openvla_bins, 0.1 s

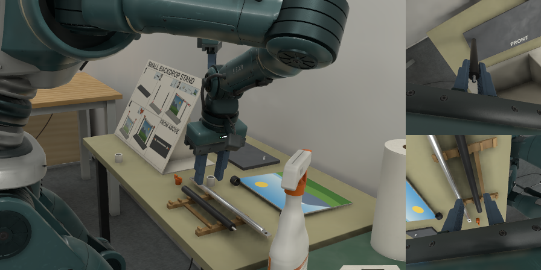R 13 82 953, -14 85 51, -87 14 -48, 36. L 27 -191 1451, -2 95 31, -16 30 -94, 15. Base. Camera 465, 2 -95 -31

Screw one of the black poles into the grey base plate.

128 128 128 128 128 128 83 127 128 128 128 128 128 0 128 128 128
